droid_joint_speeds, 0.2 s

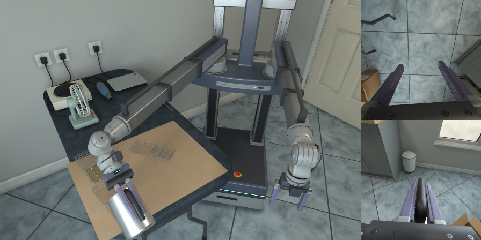R joints 18 228 228 61 -71 100, 1001 -276 187, 57 68 -46, 76 -64 0, 16. L joints 0 157 186 0 -90 0, 794 169 58, 0 0 -100, 0 100 0, 80. Torso joints 548. Camera 1390 -64 835, -78 -17 -60, -21 98 -1

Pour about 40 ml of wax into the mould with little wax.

[0.01, -0.004, -0.004, 0.00, -0.02, 0.00, 1.00, 0.00, 0.000, 0.000, 0.00, 0.00, 0.00, 0.00, 0.000]
